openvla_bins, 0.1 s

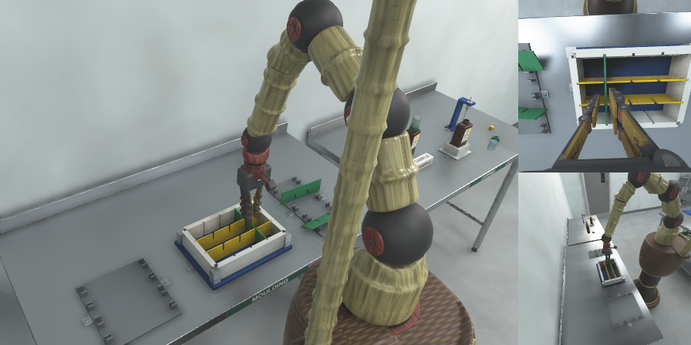R -24 128 1422, -7 80 60, -79 33 -52, 20. Base. Camera 1052, 6 -80 -59

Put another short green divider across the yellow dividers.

133 123 131 127 121 122 54 128 128 128
